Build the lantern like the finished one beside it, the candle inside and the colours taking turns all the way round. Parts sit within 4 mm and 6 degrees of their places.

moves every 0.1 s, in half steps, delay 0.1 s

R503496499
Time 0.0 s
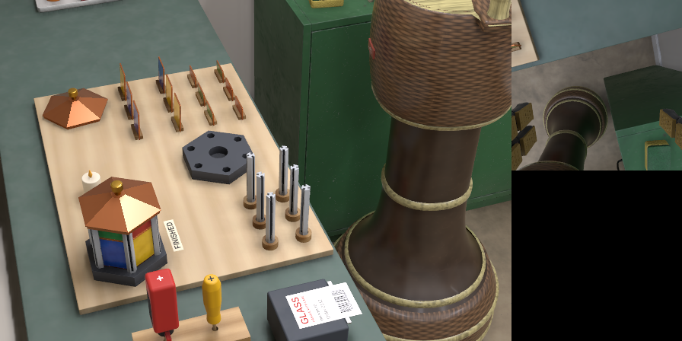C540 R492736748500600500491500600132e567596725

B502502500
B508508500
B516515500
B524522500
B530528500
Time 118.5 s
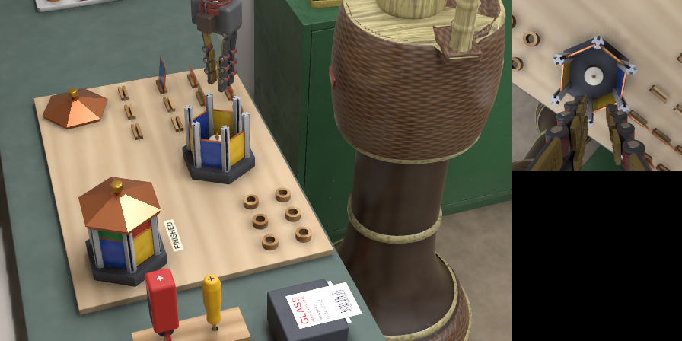C540 R478746620500600499414501551022e542599654

R450532594501466503500
R448532592501466503500
R450534594502464501500
R450536594502464501500
R450534594502466501500
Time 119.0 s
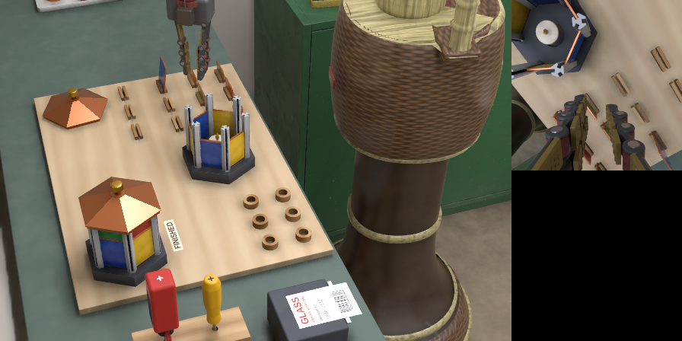C540 R462756646501600499402501518022e527606664

R450534594502466504500
R450534594502466504500
R450534594502466501500
R449532591502466501500
R455528581501470503500
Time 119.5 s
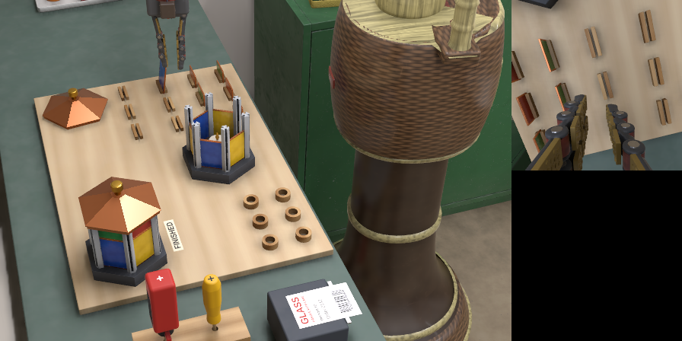C540 R447766671501600499401501487022e514616675

R464524567502474504500
R475516550503480502500
R483510534502486501500
R491504518502492501500
Re485502502
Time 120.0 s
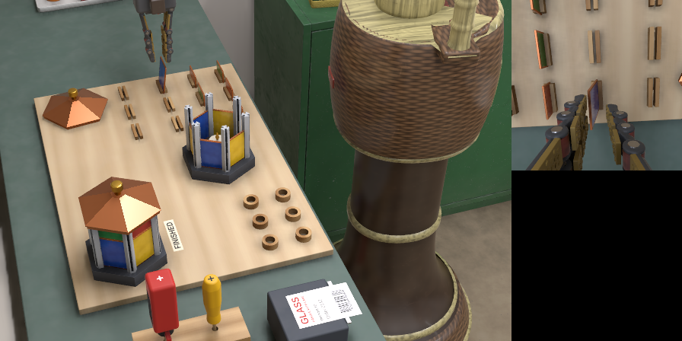C540 R441771683500600499404500471022e509621681

hold
hold
hold
hold
R503496499
R501496498
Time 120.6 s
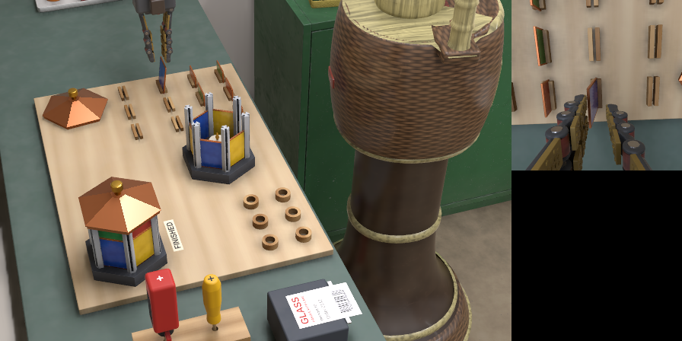C540 R441771683500600500404500470022e508620681

hold
hold
hold
R502514501
R502530501
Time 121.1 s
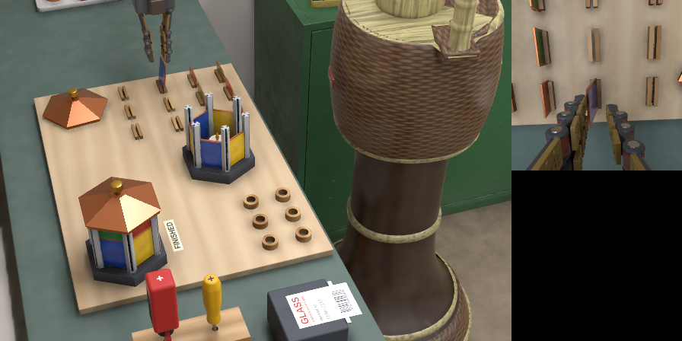C540 R440771682500600500404500470022e508621681

R502536501
R499528502499500502500
R503518502
hold
hold
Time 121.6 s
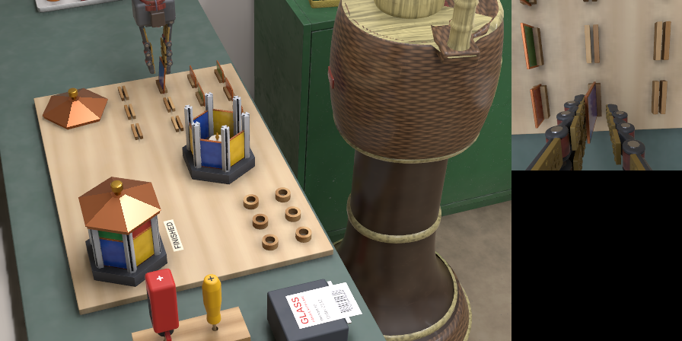C540 R440779683500600500404500470022e504626681

R503494499500500500478
hold
hold
R502498501
hold
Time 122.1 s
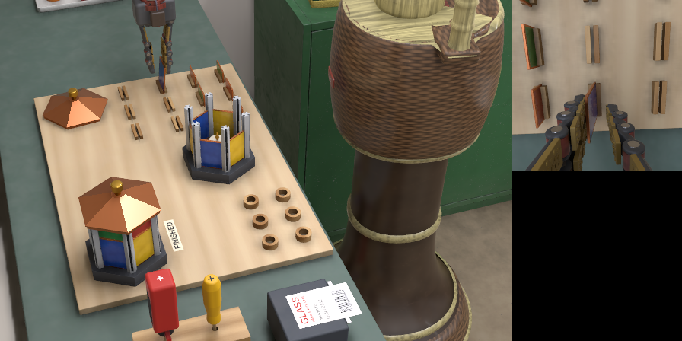C540 R440779682500600500404500470022e504626681

hold
hold
hold
hold
hold
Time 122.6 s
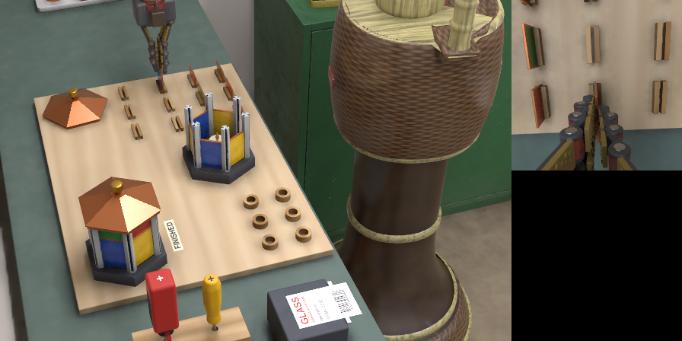C540 R440779682500600500404500470002e504626681

R502494501
R502482501
R502464501
R503444499
R508432495
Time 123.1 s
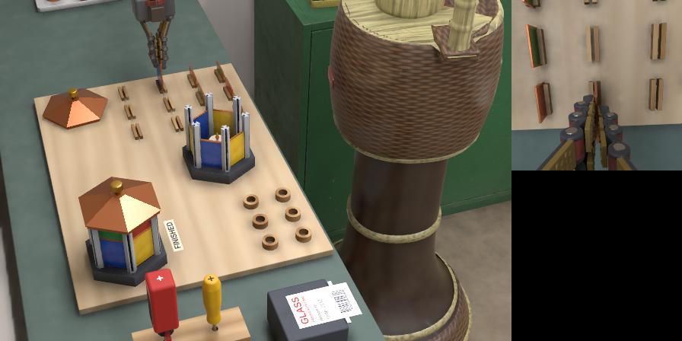C540 R440774682500600500404500470002e506624681

R515422484
R524420470
R534428458
R546440444
R554454430
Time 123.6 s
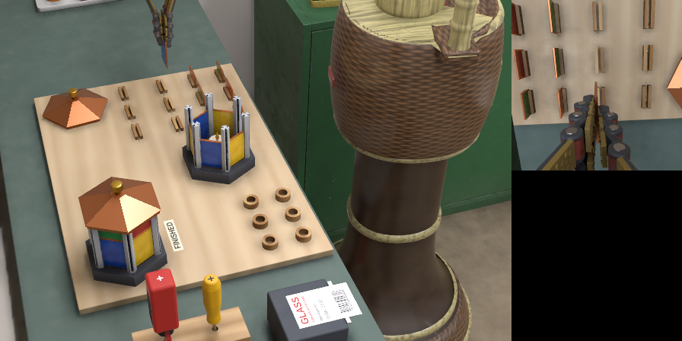C540 R447754673499600500404499471002e521608677

R561462420
R566468416
R567466414
R566466416
R565466418
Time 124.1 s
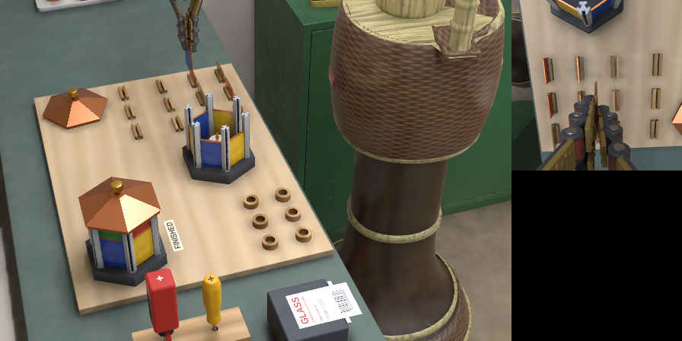C540 R463746653499600501404499471002e532601669

R565468418
R563468417
R566466416
R565468418
R556482427
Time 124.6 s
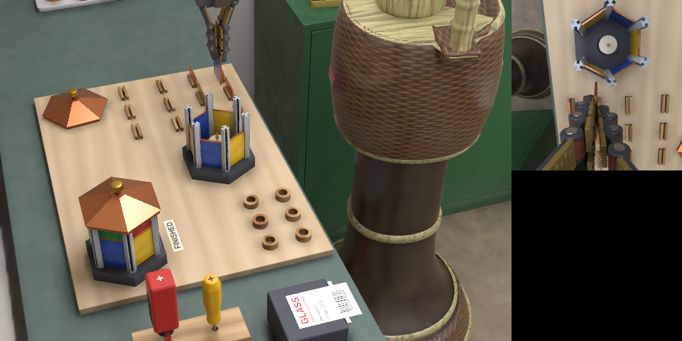C540 R481737628499600501404499471002e549594661

R547498438
R537512453
R529518466
R519522481
R510522492
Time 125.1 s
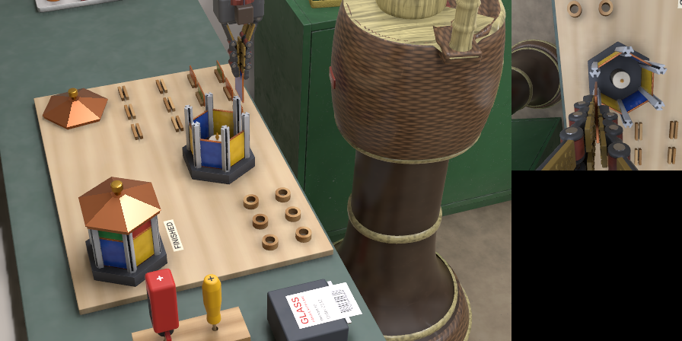C540 R490740616500600500404500470002e551594656

R504514500
hold
hold
hold
hold
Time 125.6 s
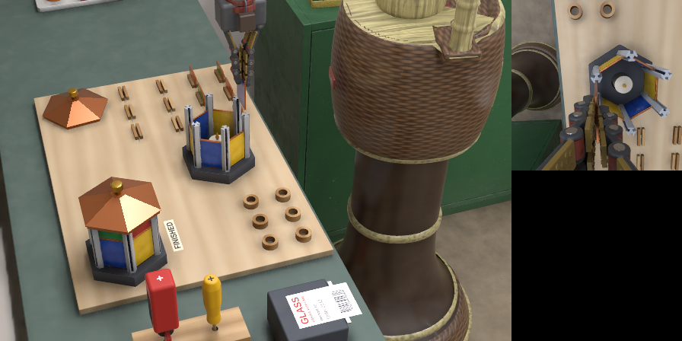C540 R491743616500600500404500470002e550595655

hold
R502502501
R502506501
R501512503
R501514503
hold
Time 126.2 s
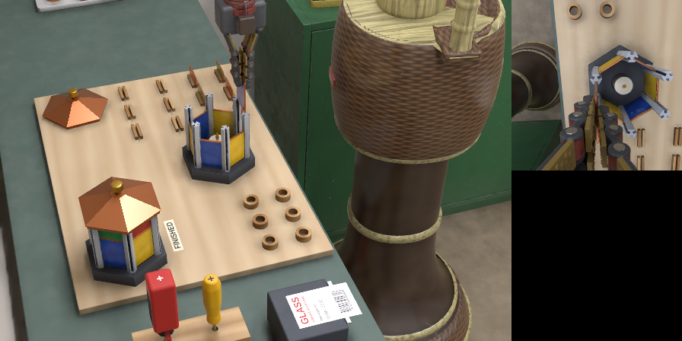C540 R490744616500600500404500470002e548596654

hold
hold
R503496502
hold
hold
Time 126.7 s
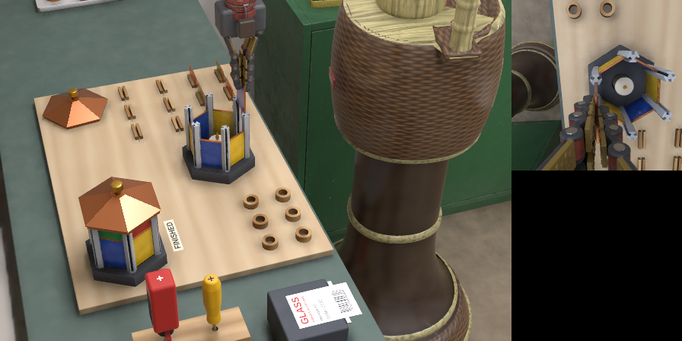C540 R491746616500600500404500471002e548597654

R502524504
R503552502
R503574502
R502578501499500502500
R501576503
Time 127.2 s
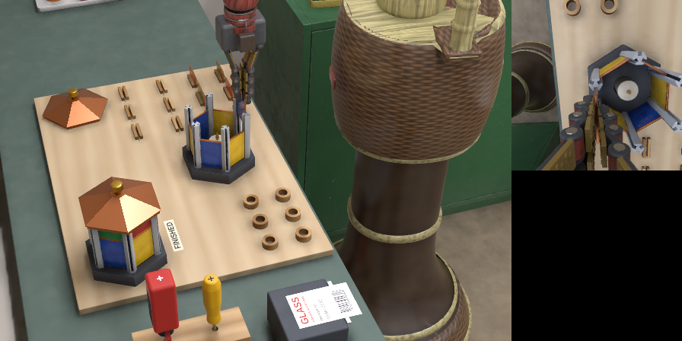C540 R491756616500600500404500471002e542602650

R502570504
R503550502
R503530502
R503512502
hold
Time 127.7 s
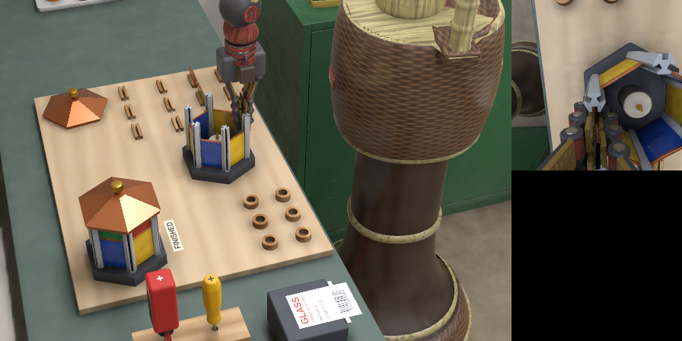C540 R490772616500600500404500471002e533611644

hold
R503502502500500500510
R503502502500500500508
hold
hold
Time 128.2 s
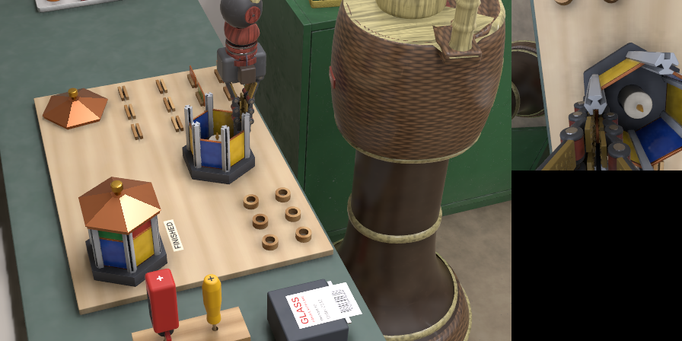C540 R490772616499600500404499471003e533611644

hold
hold
R502486504
R502472504
R502454501
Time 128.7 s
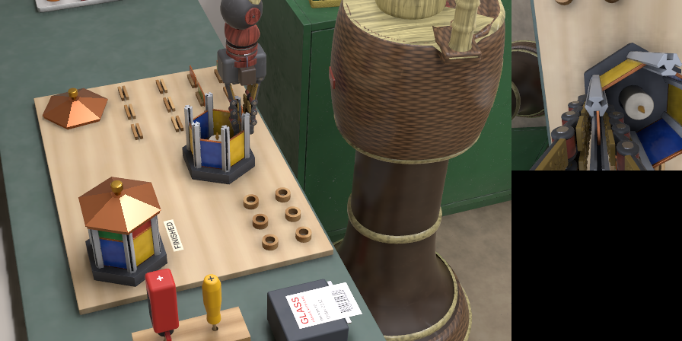C540 R491772616499600500404499471014e534610645

R503436502
R501418503500500500508
R503406507
R502412515
R502432527
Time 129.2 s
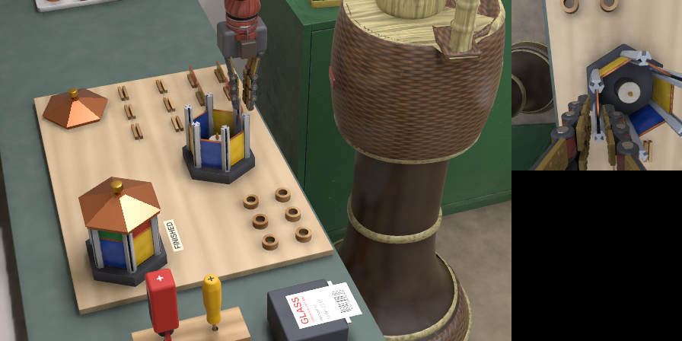C540 R491755616499600500404499471014e543601651

R499464542
R497492557
R497520572
R498544584
R498560592
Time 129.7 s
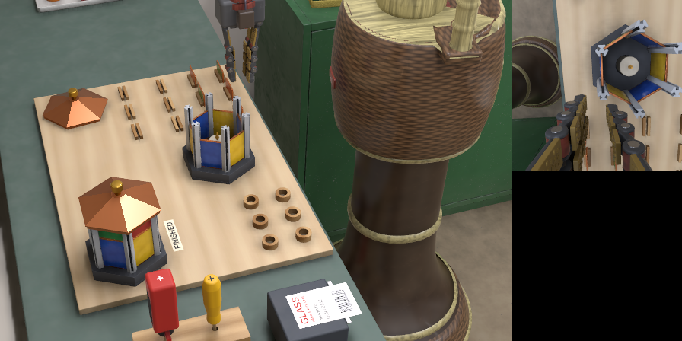C540 R490748628499600499404499470022e548596659

R498564592
R499568583
R500574571
R499574554e434546507
R500568538e438546503
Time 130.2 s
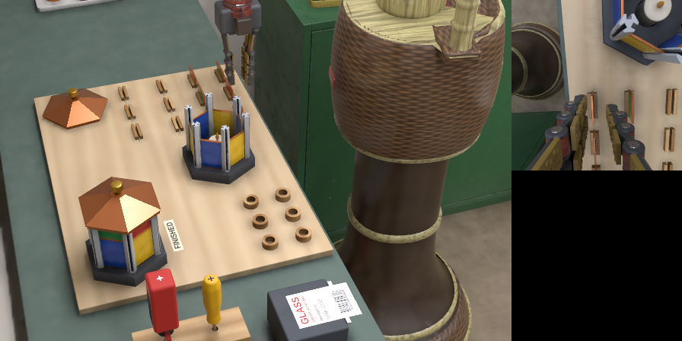C540 R489768651500600499404500471022e532606665

R501556524e449540498
R504544512
R502526504
R502510501500500500500
hold
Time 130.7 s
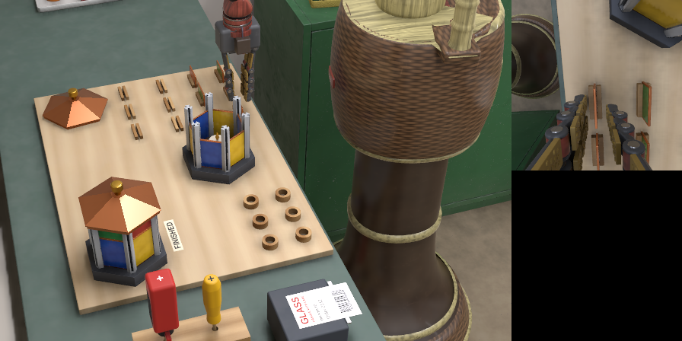C540 R488781655500600500404500471022e524613664

hold
hold
hold
R504514505500498500500
R505530508
R505536508
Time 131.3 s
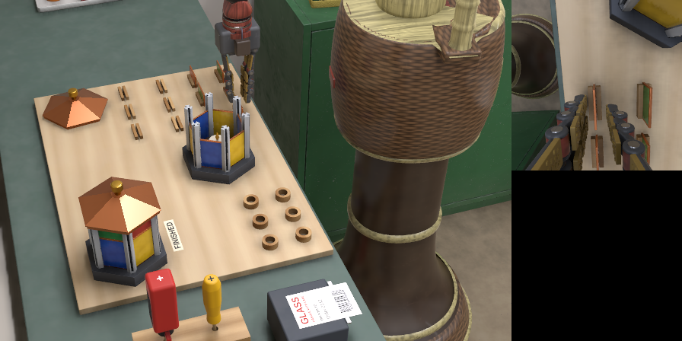C540 R489783656500600500405500470022e521616664

R501530503
R502516501
hold
hold
R503496502499498502478
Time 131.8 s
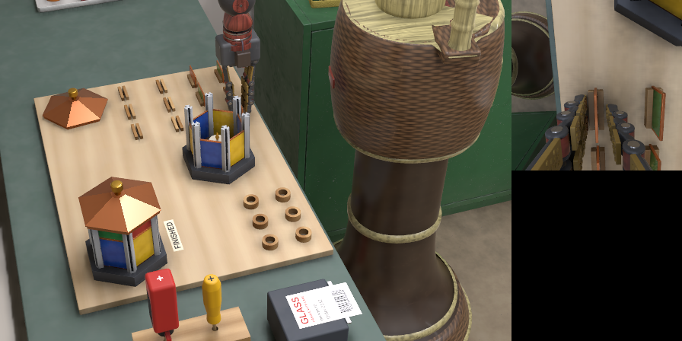C540 R488789656500600500405500470022e518619663

hold
R501498503500500500500
hold
hold
hold
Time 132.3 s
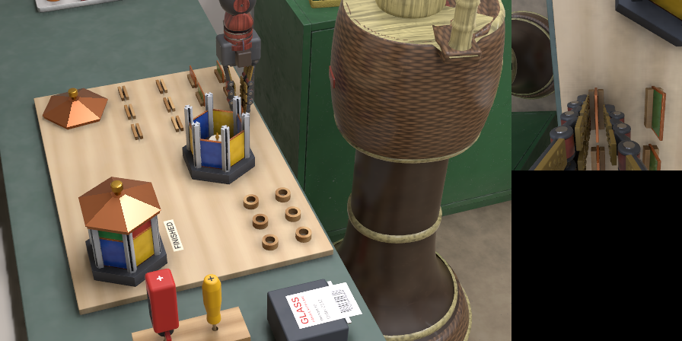C540 R488789656500600500405500469008e519619664

R503496502
hold
hold
hold
R502496501
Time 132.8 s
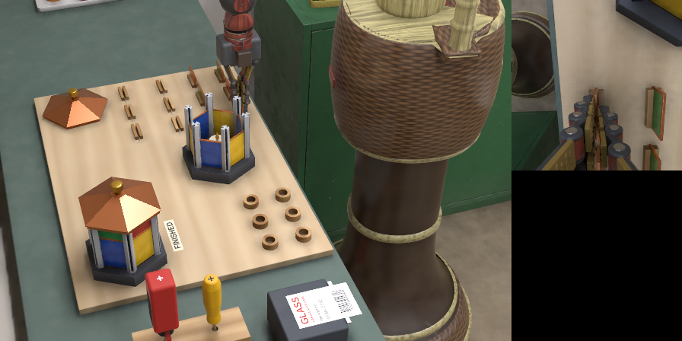C540 R489789656500600500405500469002e519619664

R502482501
R502466501
R502446501
R500432500
R502422494500492500500
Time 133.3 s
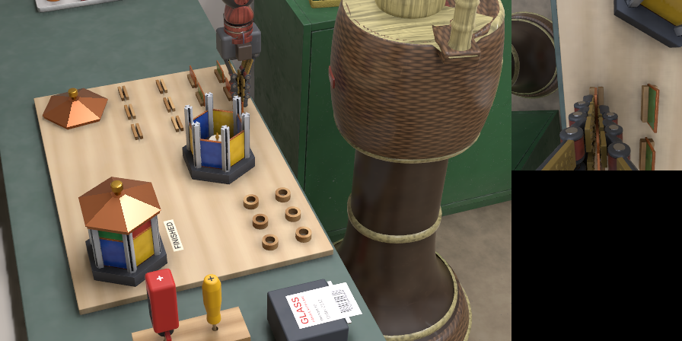C540 R489781656499600500405499469002e526611665

R498420485501482498500
R495426475501472498500
R490436467500464500500
R488448459498460499500
R486454451498460499500
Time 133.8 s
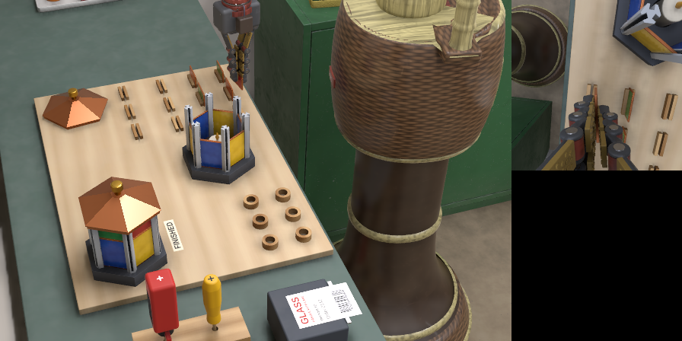C540 R487762649499600500414499448002e538601664

R487460449500462500500
R487460449500462500500
R489460450498460499500
R488460452498460499500
R489472455500462500500
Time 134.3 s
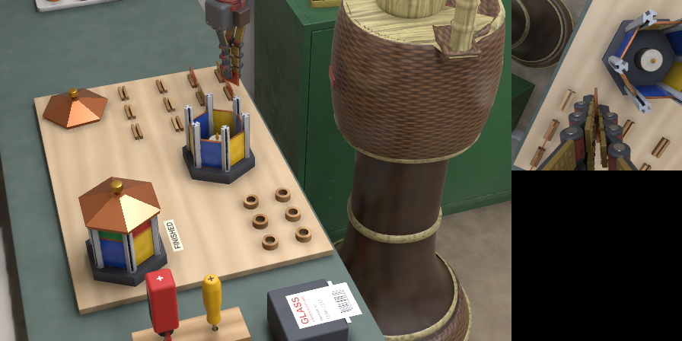C540 R483752635500600500439500421002e542598660

R490486460500462500500
R492498469498462499500
R495504478497462501500
R499510487499468502500
R500514496499478502500
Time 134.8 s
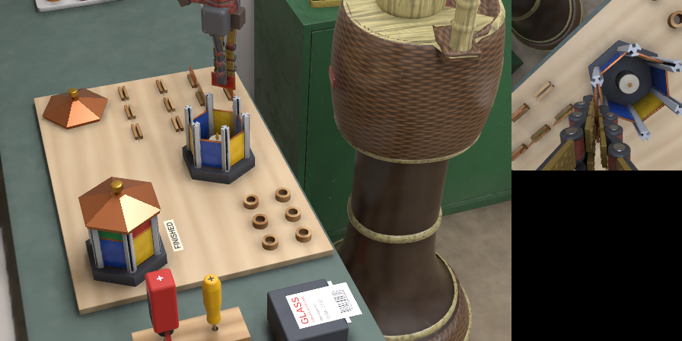C540 R481751626500600500470500405002e540600656

R503510499500488500500
hold
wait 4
R502496504
hold
R502496504
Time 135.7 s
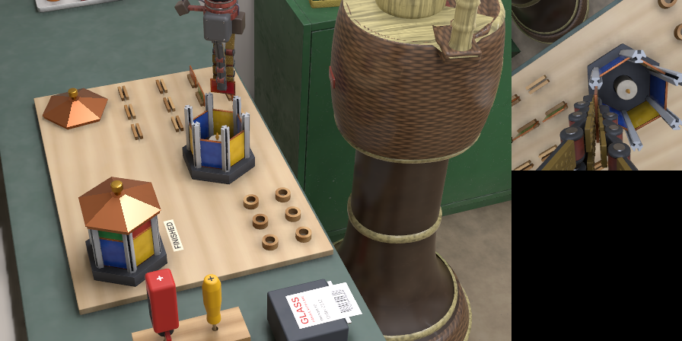C540 R481753625500600500478500403002e539600655

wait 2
R501500503
R501506503
R501512503
R501512503
R501506503497500501500
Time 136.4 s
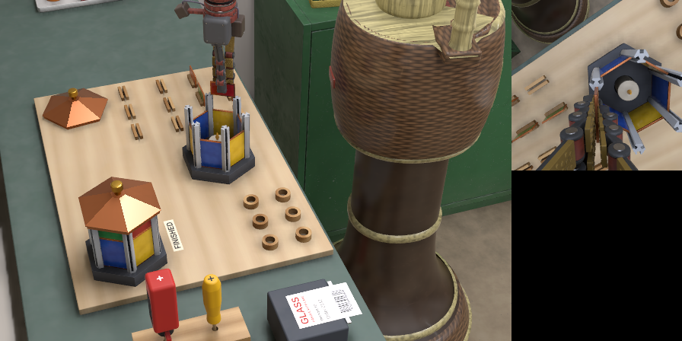C540 R480755625500600500478500403002e537602654

hold
hold
R503518502
R502540501
R502542501
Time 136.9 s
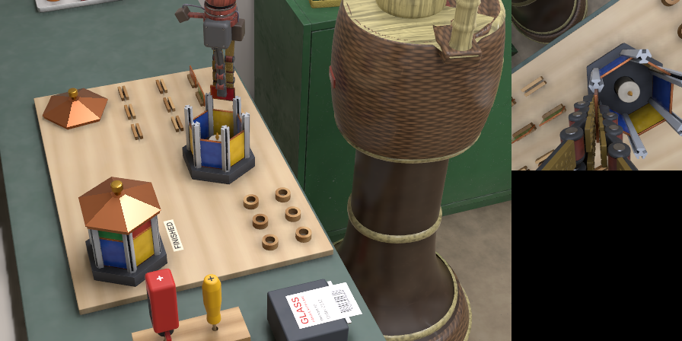C540 R481760625500600499478499403002e534604653

R501528503
R502512504
hold
hold
hold
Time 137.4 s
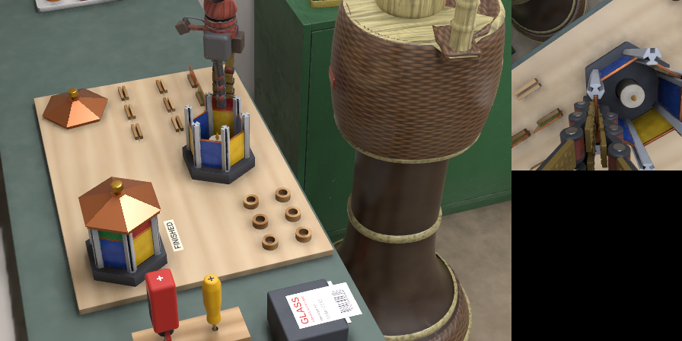C540 R480764625500600499478499403002e532607652

hold
hold
R503498502500500500510
R503500502500500500508
hold
